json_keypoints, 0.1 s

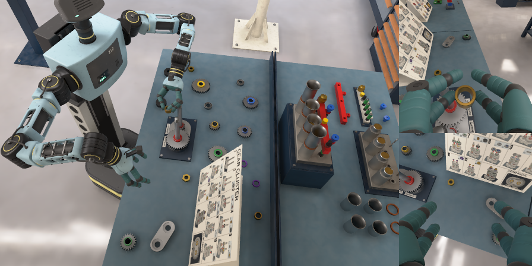R 527 -327 1163, 37 33 -87, 66 -75 -1, 79, tips 19 -48 131, 19 48 131, -19 48 131, -19 -48 131. L 427 -11 1101, 22 -84 -50, -97 -26 1, 10, tips 19 15 129, 19 -11 128, -19 -21 131, -19 21 131. Base. Camera 908 -653 2113, -25 49 -83, 87 49 3
{"right": {"points": [482.5, -366.9, 1267.4, 494.5, -289.6, 1163.7, 559.8, -364.5, 1163.1], "thumb": [18.6, -47.8, 131.2], "index": [18.6, 47.8, 131.3], "middle": [-18.6, 47.9, 131.3], "ring": [-18.6, -47.8, 131.3]}, "left": {"points": [401.3, 89.9, 1160.9, 412.9, -14.6, 1101.1, 442.0, -6.9, 1100.9], "thumb": [18.6, 15.1, 128.6], "index": [18.6, -11.2, 127.8], "middle": [-18.6, -21.0, 130.6], "ring": [-18.6, 20.5, 130.8]}, "base": [0.0, 0.0, 0.000]}

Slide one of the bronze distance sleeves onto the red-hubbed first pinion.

{"right": {"points": [482.4, -366.4, 1267.6, 494.3, -289.1, 1163.7, 560.0, -364.5, 1163.3], "thumb": [18.6, -48.8, 131.2], "index": [18.6, 48.1, 130.5], "middle": [-18.6, 48.2, 131.2], "ring": [-18.6, -48.7, 131.2]}, "left": {"points": [411.3, 131.3, 1175.5, 433.9, 28.7, 1115.6, 461.6, 39.2, 1115.4], "thumb": [18.6, 15.0, 128.6], "index": [18.6, -11.7, 128.3], "middle": [-18.6, -11.0, 127.6], "ring": [-18.6, 10.3, 127.5]}}
